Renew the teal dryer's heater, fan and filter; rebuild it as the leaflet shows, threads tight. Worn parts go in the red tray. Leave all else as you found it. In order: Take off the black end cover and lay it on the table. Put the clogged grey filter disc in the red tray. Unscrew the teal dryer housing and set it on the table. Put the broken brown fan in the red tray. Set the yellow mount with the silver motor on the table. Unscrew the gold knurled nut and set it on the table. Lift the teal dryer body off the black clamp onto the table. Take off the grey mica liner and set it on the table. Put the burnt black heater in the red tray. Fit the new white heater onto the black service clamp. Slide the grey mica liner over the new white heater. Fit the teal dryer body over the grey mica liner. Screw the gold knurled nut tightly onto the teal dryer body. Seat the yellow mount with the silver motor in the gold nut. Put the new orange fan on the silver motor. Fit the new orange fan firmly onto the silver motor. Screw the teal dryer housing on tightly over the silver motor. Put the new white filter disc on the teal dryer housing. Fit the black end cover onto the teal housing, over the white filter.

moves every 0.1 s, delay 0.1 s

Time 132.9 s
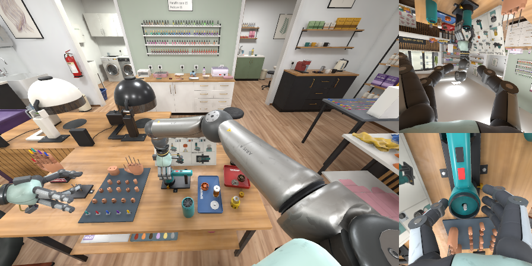C537 R453653367500600500503500400061t500459645i523537647m500538647r477537647e514554332 L386608321578534552444500583044t500531645i523399631m500470647r477399631e357561207 E476536

Rt500509500i500489500m500488500r500488500
Rt500509498i500498499m500496499r500497499
Rt500528491i500491497m500486496r500491497
Rt500544481i500483494m500475493r500483494
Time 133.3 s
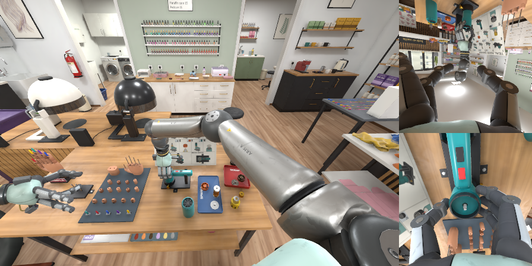C537 R453652367500600500503500400054t500463645i523527646m500535647r477527647e514554332 L386608321578534552444500583044t500531645i523399631m500470647r477399631e357561207 E476536

R502494499t500546477i500480493m500470490r500479492
R501484498t500547476i500477492m500466489r500475491
R501475498t500546477m500465489
R502470498r500475492
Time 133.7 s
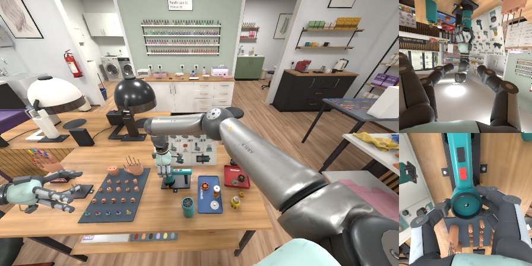C537 R453649367500600500503500400051t500467644i523526645m500535647r477527646e514552332 L386608320578534552444501583044t500531645i523399631m500470647r477399631e358561206 E476536

R501468498
R500470495500499500500e498481497
R496476486500497500500e498478496
R491485472500494500500e495482495
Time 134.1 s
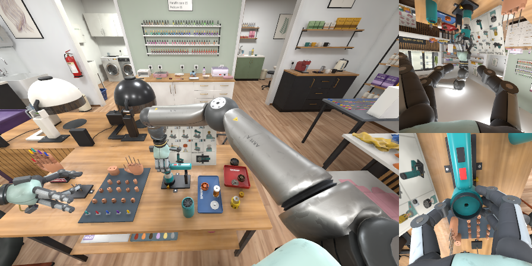C537 R452637366500600500504500400051t500467644i523526645m500535647r477527646e516544333 L386608321578534552444500583044t500531645i523399631m500470647r477399631e357561206 E476536

R486495460500492500500
R484503454500491500500
R483512454499491500500
R485521456499491500500
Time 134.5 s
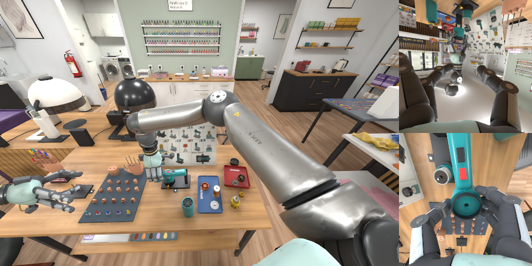C537 R445635348500600500516500401051t500467644i523526645m500535647r477527646e515539331 L386608321578534552444500583044t500531645i523399631m500470647r477399631e357561207 E476536

R486529461500492500500
R488535466500493500500
R492540474500494500500
R495543482500496500500
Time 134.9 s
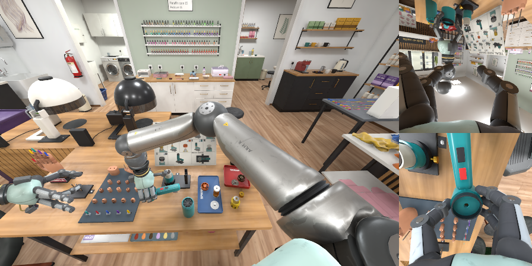C537 R440647334500600500526500404051t500467644i523526645m500535647r477527646e508546329 L386608321578534552444500583044t500531645i523399631m500470647r477399631e358561207 E476536

R498541489
R500536493
R501526497
R501518499500499501500
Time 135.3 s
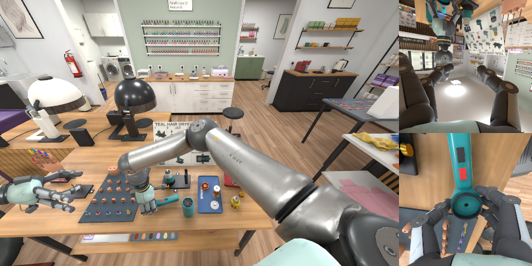C537 R438667328501600499530499405051t500467644i523526645m500535647r477527646e503558326 L386608321578534552444500583044t500531645i523399631m500470647r477399631e358561207 E476536

R501510499
R502503499
hold
hold
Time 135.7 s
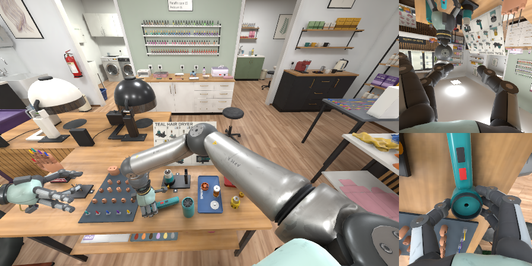C537 R438670328500600499531499405051t500467644i523526645m500535647r477527646e503562326 L386608321578534552444500583044t500531645i523399631m500470647r477399631e358561207 E476536

hold
R502500500t500537486i500489497m500470493r500487497
Rt500523496i500505504m500484499r500504504
Rt500496506i500536505m500508504r500541502
Rt500467504i500561493m500529501r500567488
Rt500458501i500565481m500534498r500564480
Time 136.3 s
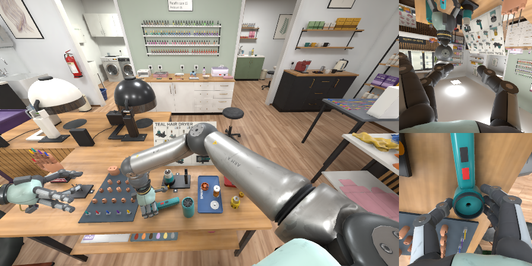C537 R438670329500600499531499405054t500469645i523536650m500540649r477538650e503562326 L386608321578534552444500583044t500531645i523399631m500470647r477399631e358561207 E476536

Rt500465497
Rt500480496
Rt500490497i500507494r500506495
Rt500494498i500504497
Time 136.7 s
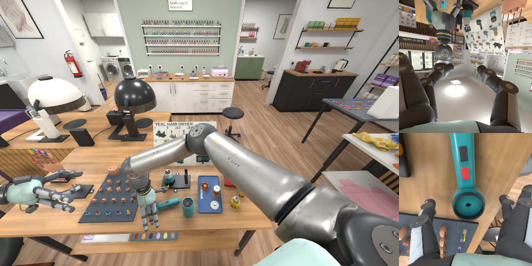C537 R438671328500600499531499405126t500429647i523600632m500573647r477601631e503562326 L386608321578534552444500583044t500531645i523399631m500470647r477399631e358561207 E476536

R501494500t500500498m500497499
R501485500t500505499m500494500
R501476500t500509499m500491499
R501469499t500510499m500490499
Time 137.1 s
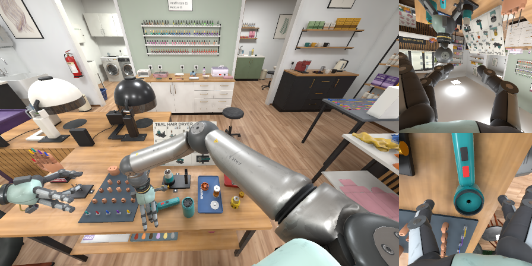C537 R438667329500600500530500405121t500430645i523602630m500569647r477603629e503560326 L386608321578534552444500583044t500531645i523399631m500470647r477399631e358561207 E476536

R503462504t500509500m500490500
R506457512500499500500t500507500m500490500
R510457522500497500500t500506500m500489500
R515462534500495500500t500506500m500488500
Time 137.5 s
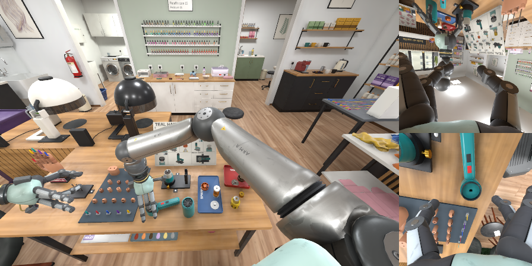C537 R439650332500600500532500405099t500440645i523603629m500556647r477603629e507550329 L386608321578534552444500583044t500531645i523399631m500470647r477399631e358561207 E476536

R519472543500494499500t500507500m500488500
R521481549500493500500t500507500m500489500
R522490550500492500500t500508500m500495500
R522499549500493500500t500508500m500495500
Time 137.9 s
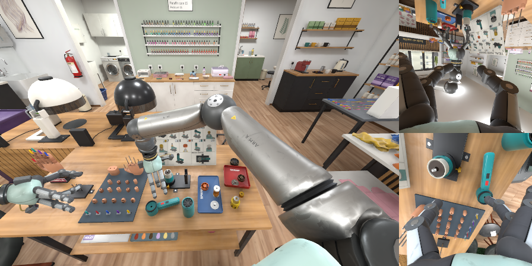C537 R447639351500600500541500409078t500447645i523603629m500542647r477603629e514542331 L386608321578534552444500583044t500531645i523399631m500470647r477399631e357561207 E476536

R518507540500494500500t500509499
R512515525t500509499
R507521512501498500500t500503500i500499501m500491499
R503524504t500519497i500495504m500467491r500497502
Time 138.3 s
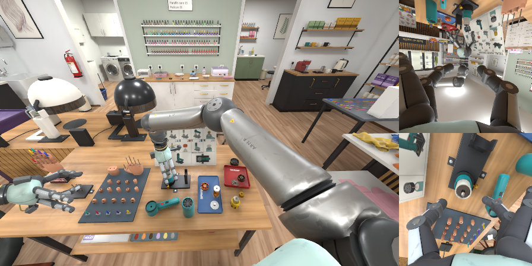C537 R453644366500600499548499412066t500456645i523603629m500539647r477603629e514544332 L386608321578534552444500583044t500531645i523399631m500470647r477399631e357561206 E476536

R502523500t500502500i500500499m500501500r500500499
R502521499t500501500i500501499r500501499
R502516498
Rm500513502
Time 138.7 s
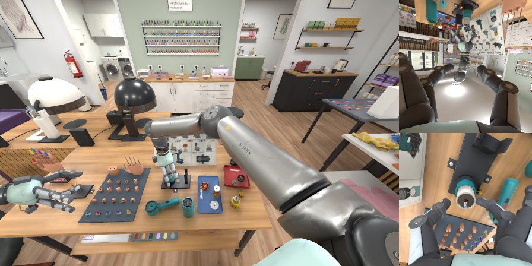C537 R453653367500600500548500412053t500461645i523602630m500532646r477602629e513550332 L386608321578534552444500583044t500531645i523399631m500470647r477399631e357561207 E476536

R501501500m500504500
Rm500501500
hold
hold
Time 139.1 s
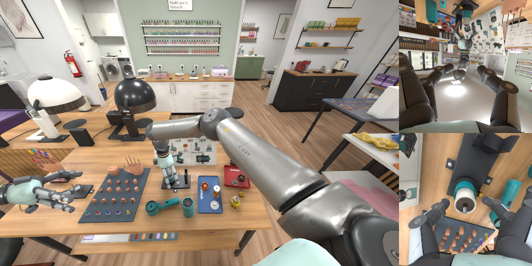C537 R453655367500600500548500412061t500460645i523602629m500539646r477603629e513552332 L386608321578534552444501583044t500531645i523399631m500470647r477399631e358561206 E476536

Rt500502500m500498500
Rt500505500m500495500
Rt500509500m500492500
Rt500511500m500490500
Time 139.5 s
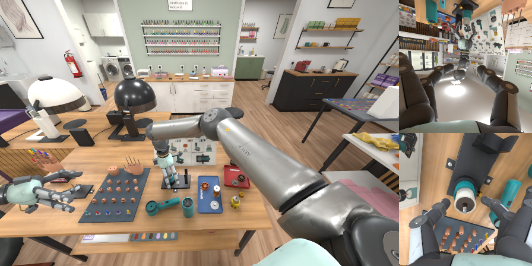C537 R453655367500600500548500412056t500463645i523602629m500536646r477603629e513552332 L386608321578534552444500583044t500531645i523399631m500470647r477399631e357561207 E476536

Rt500512500m500488500
Rt500505499i500499501m500491499r500499501
Rt500521494i500496504m500470489r500496504
Rt500535483i500494505m500452470r500494505
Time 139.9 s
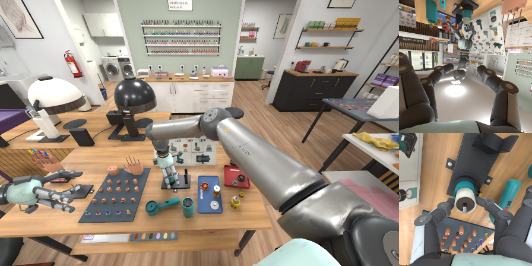C537 R453655367500600500548500412036t500472645i523602630m500525646r477602629e513552332 L386608321578534552444500583044t500531645i523399631m500470647r477399631e357561207 E476536

R501498499t500544474i500494505m500444456r500494505
R501489499t500541476i500494505m500446460r500494505
R501479499t500540477i500494505m500446461r500494505
R502472499t500539479i500493505m500446462r500493505
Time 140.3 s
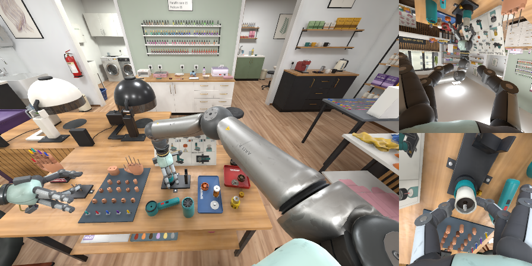C537 R453652367500600500548500412031t500475643i523596635m500524645r477596635e513551332 L386608321578534552444500583044t500531645i523399631m500470647r477399631e358561206 E476536

R502469499t500538480m500446463
R502466499m500447463
R502466499i500496502m500447464r500496502
R501468499t500537481i500496502r500496503
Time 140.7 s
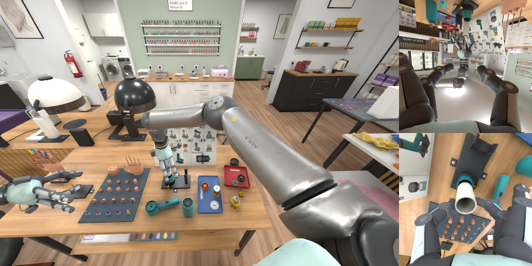C537 R453638367500600500548500412031t500475643i523589640m500524645r477589640e515543332 L386608321578534552444500583044t500531645i523399631m500470647r477399631e357561207 E476536

R503470500i500496502m500448465r500495503
R513476505499496500500i500495503
R524482510499491500500i500495502r500500499e513485502
R537491516500486500500i500496502r500500499e523485505
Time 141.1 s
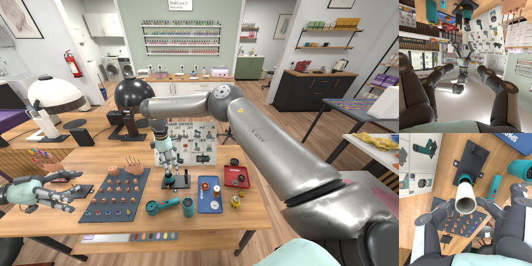C537 R456627369500600499552500414031t500475643i523583643m500524645r477584643e518536332 L386608321578534552444500583044t500531645i523399631m500470647r477399631e358561207 E476536

R544498519500483500500i500497501r500498501e529490507
R548505520500482500500i500497501r500495503
R548510521500481500500e529505509
R545517520499482500500e527513509
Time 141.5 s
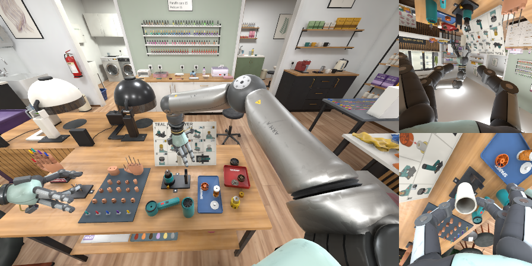C537 R472627376500600500569500428031t500475643i523579644m500524645r477583643e531530335 L386608321578534552444500583044t500531645i523399631m500470647r477399631e357561207 E476536

R544524518499483500500e525519509
R539530516500485500500e521524508
R534537514500487500500e516532508
R526542511500490500500
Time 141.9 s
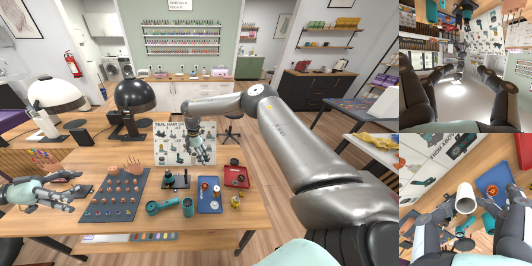C537 R491639386500600499587500450031t500475643i523578645m500524645r477580645e543537339 L386608321578534552444500583044t500531645i523399631m500470647r477399631e357561206 E476536

R519544507501493500500e503531504
R510539503501496500500e498532502
R505530500
R502522499
